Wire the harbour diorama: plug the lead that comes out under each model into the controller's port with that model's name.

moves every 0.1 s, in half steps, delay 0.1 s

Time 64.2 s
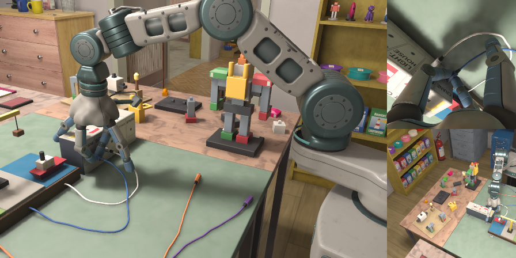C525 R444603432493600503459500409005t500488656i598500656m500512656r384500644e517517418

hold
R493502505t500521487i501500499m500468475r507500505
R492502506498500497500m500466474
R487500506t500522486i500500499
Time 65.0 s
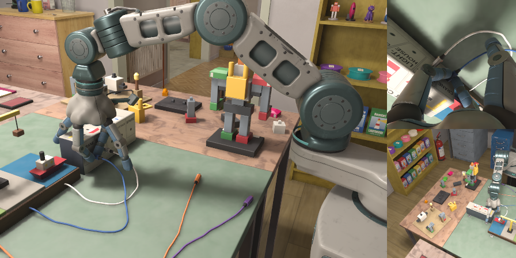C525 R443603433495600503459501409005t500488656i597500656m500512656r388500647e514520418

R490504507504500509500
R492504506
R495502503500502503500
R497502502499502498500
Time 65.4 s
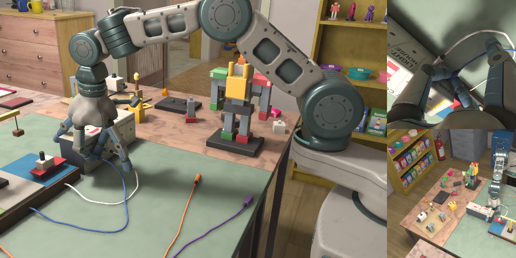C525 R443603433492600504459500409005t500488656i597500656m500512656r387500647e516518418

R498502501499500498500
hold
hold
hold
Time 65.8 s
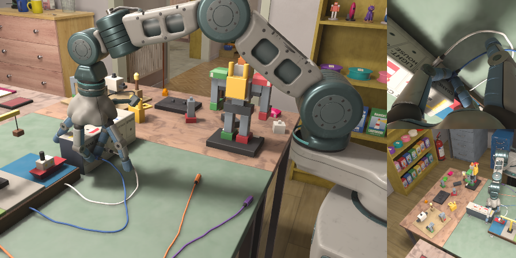C525 R443603432493600503459500409005t500488656i597500656m500512656r387500647e516518418

Rt500516490m500473481r505500503
R497502502t500506497m500490495r502500501
Rt500499500m500501500r501500500
Rt500497500m500503500r500500501
Rt500496500m500504500r501500501
Rr501500501
Rt500498500r501500500
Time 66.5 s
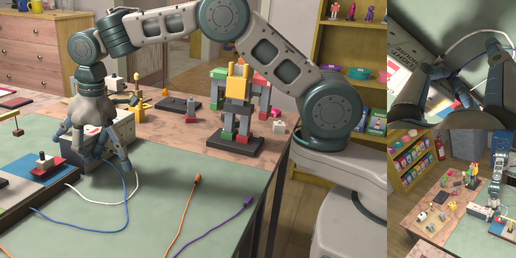C525 R443603433493600503459500409013t500484656i597500656m500516657r386500647e516518418

Rr501500500
hold
R504490499502500506500
R511478495505502511500
R530456487506506513500i506500497m500502500r497500498
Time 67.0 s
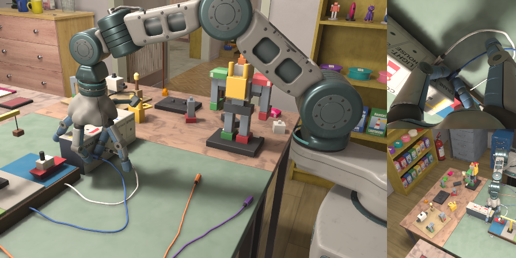C525 R443602433490599504459500409015t500483656i597500656m500517657r388500647e517517418

R546444482504512509500t500498501i516500491r494500496
R563450482502522503500i518500489m500503500r493500495
R572468484499532498500t500498501i514500491m500502501r493500495
R568488489497538495500t500498501i511500492r494500495
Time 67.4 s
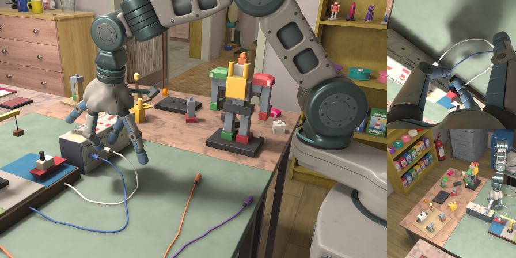C525 R454592429485599509448500415019t500481657i612500647m500519657r382500643e530506416

R561500496497540495500i508500494
R556508500498538497500i507500494r497500498
R554508501498538497500i505500496
R554508501498538497500
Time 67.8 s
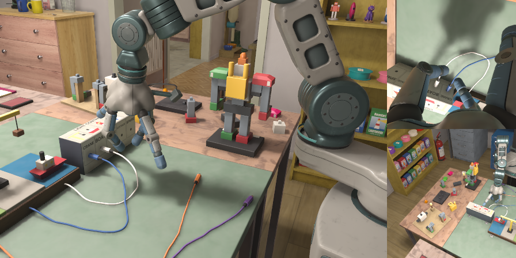C525 R467592428490599510426499433022t500480658i622500640m500520658r377500639e539500415

R554510501498538497500
R554510501499538498500
R554510501499538498500
R554510501498538497500
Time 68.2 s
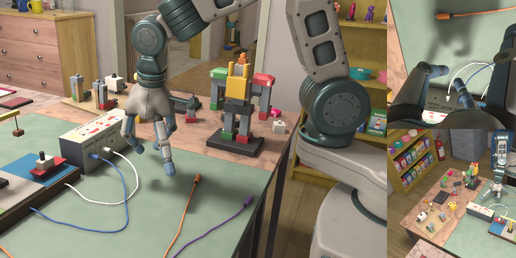C525 R479594429494599511410499456022t500480658i624500638m500520658r376500638e546497415

R553510502496540498500e531494510
R554508501497538500500
R556508503497538500500
R554508501497538500500
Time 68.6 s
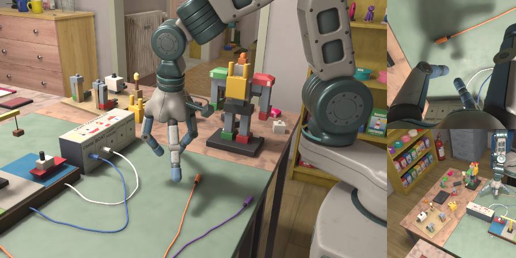C525 R490596429497599511401499484022t500480658i624500638m500520658r376500638e553495416

R554510501498538497500
R554510501499538498500
R550508502497536500500
R540506501497528500500
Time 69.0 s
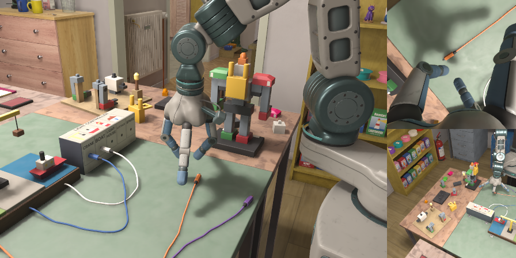C525 R502598429501600510401500512022t500480658i624500638m500520658r376500638e560494417

R528504502499520498500
R514504500
R504502499500502500500
R500500500
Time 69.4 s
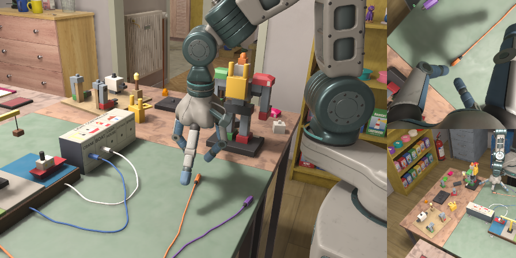C525 R507599429502600509403500524022t500480658i624500638m500520658r376500638e564493417

hold
R499500498
R499510496
R497520492
R496534488
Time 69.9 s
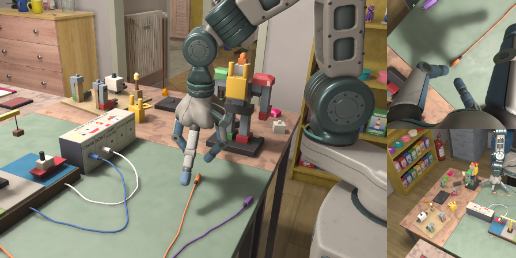C525 R507600429502600509403500524022t500480658i624500638m500520658r376500638e564493417

R497544485
R498544490
R499536496
R500526500
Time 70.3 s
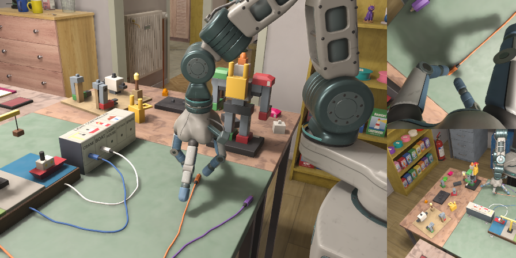C525 R506608426502600509403500524022t500480658i624500638m500520658r376500638e557494417

R500518500
hold
Rt500505500m500495500
hold
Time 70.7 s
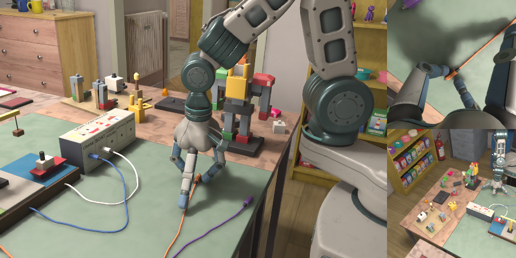C525 R506612426502600509403500524021t500480657i624500638m500520658r376500638e555495417

Rt500505500m500495500
Rt500505500m500495500
Rt500505500m500495500
Rt500505500m500495500
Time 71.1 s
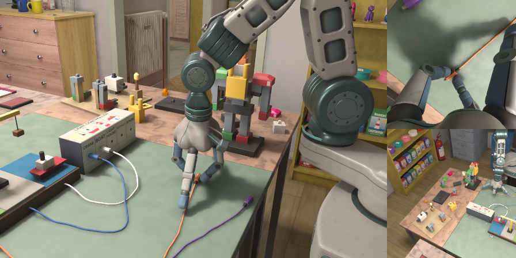C525 R506612426502600509403500524011t500485658i624500638m500515658r376500638e555495417

Rt500501499m500498499
Rt500504497i498500502m500493496r501500501
Rt500505497i494500505m500492495r505500505
Ri493500506m500492496r507500506
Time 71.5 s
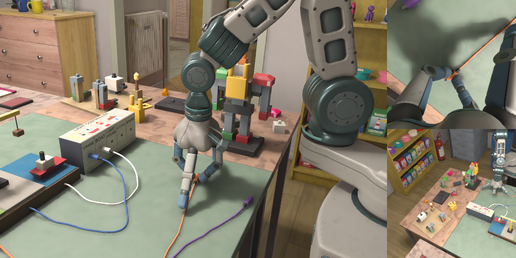C525 R506612426502600509403500524007t500487657i624500638m500513658r376500639e555495417

Ri493500506r507500506
Ri493500505r507500505
Ri493500505r506500505
hold
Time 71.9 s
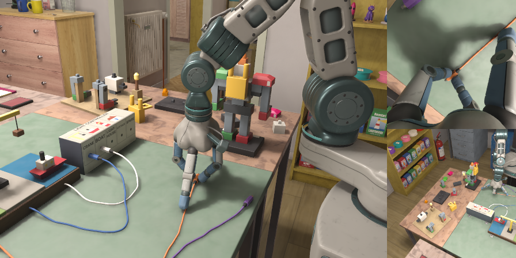C525 R506612426502600509403500524006t500488657i616500645m500513657r384500645e555495417

R501502502i493500505r505500504
R501498502r502500501
R500494500r499500499
R500490500i497500502
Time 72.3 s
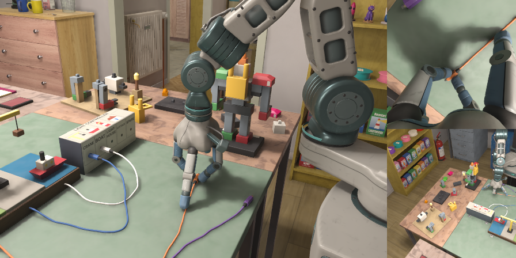C525 R506612426502600509403500524006t500488657i611500648m500513657r390500649e555495417

R500484500
R497476500
R483458500500496500500
R463442499500492500500
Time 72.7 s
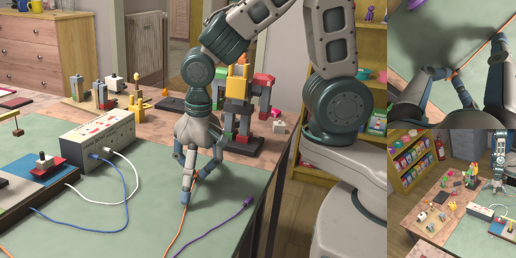C525 R506608426502600509403500524006t500488657i608500651m500513657r388500648e557494416

R447432498500488500500
R437428498500484500500
R428432499500480500500
R418442499499478498500
